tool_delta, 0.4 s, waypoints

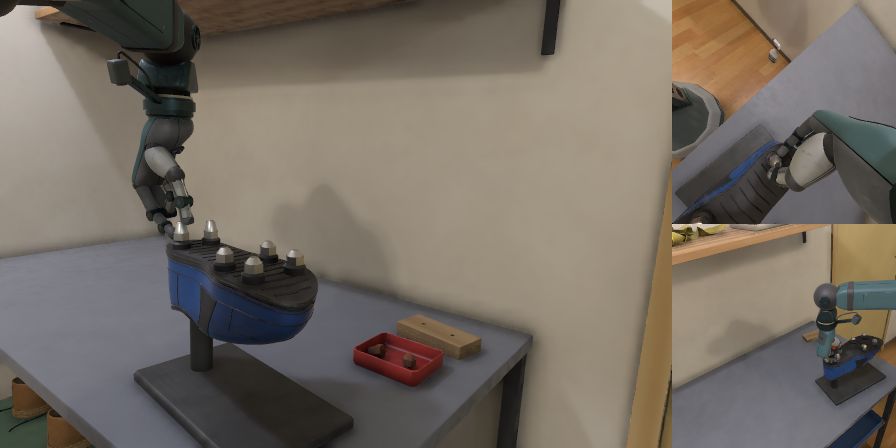R -200 112 600, 48 80 -36, -64 60 49, 11, tips 14 29 124, 15 64 125, 7 45 63. Base. Camera 328, 1 17 98, 100 -4 0

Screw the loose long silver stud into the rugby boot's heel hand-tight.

R505498501500442422501t501499500i500502500m500499509 B500500500
